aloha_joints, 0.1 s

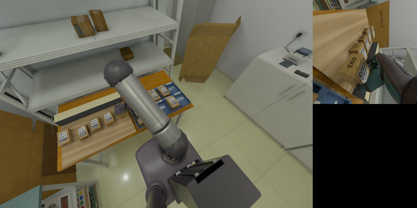R joints -20 53 -13 113 -54 -49 -30, 535 175 865, 62 2 -79, -3 100 0, 52, tips 16 3 125, 15 95 127, 6 44 67, -9 40 59, -21 39 54. Torso joints 745. Base. Camera 5 122 1618, 49 -27 -83, -47 -88 0
[-0.352, 0.927, -0.226, 1.975, -0.935, -0.855, -0.518, 0.54, 0.016, 0.003, 0.125, 0.015, 0.095, 0.127, 0.006, 0.044, 0.067, -0.009, 0.040, 0.059, -0.021, 0.039, 0.054, 0.745, 0.000, 0.000, 0.000]

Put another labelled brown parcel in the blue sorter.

[-0.245, 0.858, -0.282, 2.043, -1.091, -0.924, -0.492, 0.39, 0.015, 0.017, 0.125, 0.015, 0.081, 0.129, 0.006, 0.044, 0.064, -0.010, 0.040, 0.058, -0.021, 0.040, 0.052, 0.745, 0.000, 0.000, 0.000]
